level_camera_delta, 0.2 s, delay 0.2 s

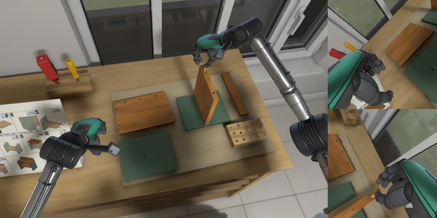R 145 614 550, 0 100 0, -74 0 67, 16, tips 15 32 124, 24 62 126, 6 63 125, -10 40 66, -22 39 59. L -190 644 258, 1 100 0, -1 0 -100, 50, tips 15 -14 124, 21 -79 125, 4 -79 125, -13 -80 121, -28 -81 109. Base. Camera 880, 1 87 50, 100 -1 0

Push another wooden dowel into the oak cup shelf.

R503490500500500500501t500499500i500500500r500500499l501500500 L499501501500500500501t500500500i500500500r500500500l500500500 B500500500
